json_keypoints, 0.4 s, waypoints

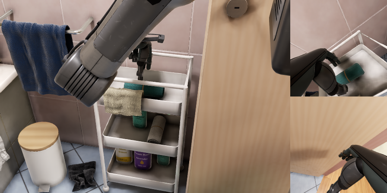R 448 -407 798, 0 0 -100, 100 0 0, 114, tips 18 -13 147, 25 124 148, 5 125 149, -15 125 145, -33 123 122. L 509 521 625, -8 -1 -100, -99 -7 8, 75, tips 18 -9 148, 28 -102 149, 7 -102 149, -12 -48 79, -26 -47 71. Camera -431 242 1254, 76 22 -61, 28 -96 0
{"right": {"points": [447.7, -407.0, 918.0, 380.4, -407.0, 798.1, 514.6, -407.0, 797.9], "thumb": [17.7, -12.6, 147.0], "index": [25.1, 124.1, 148.4], "middle": [4.7, 124.6, 149.1], "ring": [-14.9, 125.1, 144.7], "little": [-33.4, 122.9, 122.4]}, "left": {"points": [518.1, 521.7, 744.2, 461.3, 517.4, 628.3, 556.0, 523.6, 620.8], "thumb": [18.0, -9.1, 148.2], "index": [28.0, -102.0, 149.4], "middle": [7.5, -102.3, 149.1], "ring": [-11.9, -48.1, 78.9], "little": [-25.7, -47.0, 71.0]}}

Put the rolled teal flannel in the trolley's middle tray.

{"right": {"points": [447.7, -407.0, 917.9, 380.5, -407.0, 798.0, 514.7, -407.1, 797.9]}, "left": {"points": [517.2, 522.7, 665.3, 461.1, 519.1, 549.1, 556.1, 525.7, 542.2], "thumb": [18.2, -9.0, 148.1], "index": [27.9, -102.2, 149.4], "middle": [7.5, -102.5, 149.1], "ring": [-12.0, -48.4, 78.7], "little": [-25.4, -47.0, 71.0]}}
